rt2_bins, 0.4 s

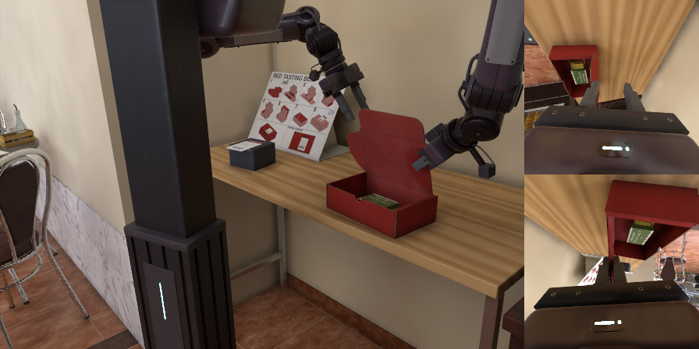R 343 -346 143, 46 62 -64, -89 39 -26, 7. L 464 -147 226, 5 -47 -88, 88 -39 25, 46. Base. Camera -666 -568 481, 79 52 -33, 53 -85 -6

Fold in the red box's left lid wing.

0 128 128 128 128 128 128 255 133 126 104 128 128 128 149 128 128 128
